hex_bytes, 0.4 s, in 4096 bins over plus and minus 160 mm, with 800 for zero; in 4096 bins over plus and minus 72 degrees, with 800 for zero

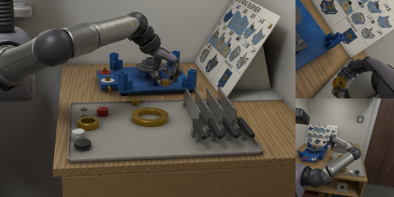R 62 474 1395, 0 100 0, 97 0 26, 18, tips 13 24 104, 20 55 105, 5 55 105, -9 35 49. Base. Camera 549, 1 36 93, 100 -2 0

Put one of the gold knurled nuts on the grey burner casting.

C5C8A86BE8037FC4EBF4580080080080080080080080080080080C7EE800800800
